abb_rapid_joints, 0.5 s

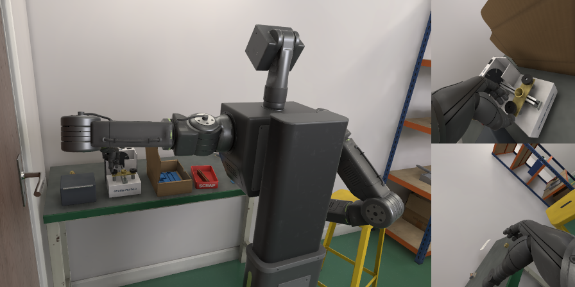R joints -56 16 -7 128 64 43 35, 288 -261 90, 96 28 6, 28 -96 4, 81, tips 13 -10 103, 18 89 104, 3 90 105, -11 90 102, -24 88 86. L joints 109 84 -126 103 93 -37 -8, 482 402 115, -1 1 -100, -91 41 1, 27, tips 13 -19 104, 20 -59 106, 5 -59 105, -9 -36 49, -19 -35 45. Torso joints 719. Base. Camera -691 529 653, 85 -40 -34, -40 -91 8
T_ROB_R: MoveAbsJ [-56.3,15.8,-7.1,127.8,63.6,43.4,34.7], vmax, fine, tool0;
T_ROB_R: g_MoveTo 80.6;
T_ROB_R: Set_thumb [12.6,-10.4,103.3];
T_ROB_R: Set_index [17.7,89.0,104.3];
T_ROB_R: Set_middle [3.3,89.7,105.3];
T_ROB_R: Set_ring [-10.5,89.9,102.2];
T_ROB_R: Set_little [-23.6,87.9,85.7];
T_ROB_L: MoveAbsJ [108.7,84.1,-125.8,103.2,92.9,-36.8,-8.3], vmax, fine, tool0;
T_ROB_L: g_MoveTo 27.4;
T_ROB_L: Set_thumb [13.1,-19.3,104.4];
T_ROB_L: Set_index [20.0,-59.2,105.6];
T_ROB_L: Set_middle [4.7,-59.4,105.1];
T_ROB_L: Set_ring [-8.9,-35.9,48.8];
T_ROB_L: Set_little [-18.6,-35.1,44.5];
Set_torso [718.8];
Set_base [0.0,0.0,0.0];

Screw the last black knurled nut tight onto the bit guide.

T_ROB_R: Set_index [17.8,89.0,104.3];
T_ROB_R: Set_ring [-10.6,89.9,102.2];
T_ROB_L: MoveAbsJ [103.6,76.0,-122.0,115.7,45.4,-68.8,92.9], vmax, fine, tool0;
T_ROB_L: g_MoveTo 27.9;
T_ROB_L: Set_thumb [13.2,-19.1,104.5];
T_ROB_L: Set_middle [5.7,-59.5,105.1];
T_ROB_L: Set_ring [-8.8,-34.3,54.6];
T_ROB_L: Set_little [-17.6,-33.1,48.8];
Set_base [-0.1,0.0,0.0];
